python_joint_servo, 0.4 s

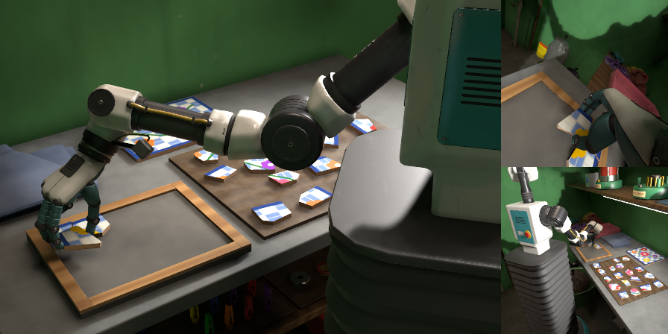R joints 38 -6 62 30 -75 -56, 602 -73 903, 5 8 -100, 54 84 10, 47, tips 15 15 124, 24 78 125, 6 75 125, -10 42 56, -22 42 51. Torso joints 454. Base. Camera 57 815 1599, 22 -84 -49, -97 -25 -1
arm.servo_j([0.656, -0.096, 1.078, 0.530, -1.302, -0.986])
arm.gripper.move(0.047)
arm.move_thumb(0.015, 0.015, 0.124)
arm.move_index(0.024, 0.078, 0.125)
arm.move_middle(0.006, 0.075, 0.125)
arm.move_ring(-0.010, 0.042, 0.056)
arm.move_little(-0.022, 0.042, 0.051)
torso.move(0.454)
base.move(0.000, 0.000, 0.000)

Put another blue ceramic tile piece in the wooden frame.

arm.servo_j([0.663, -0.105, 1.060, 0.529, -1.284, -0.990])
arm.gripper.move(0.032)
arm.move_thumb(0.016, 0.023, 0.124)
arm.move_index(0.023, 0.073, 0.125)
arm.move_middle(0.006, 0.072, 0.124)
arm.move_ring(-0.011, 0.042, 0.057)
arm.move_little(-0.021, 0.042, 0.051)
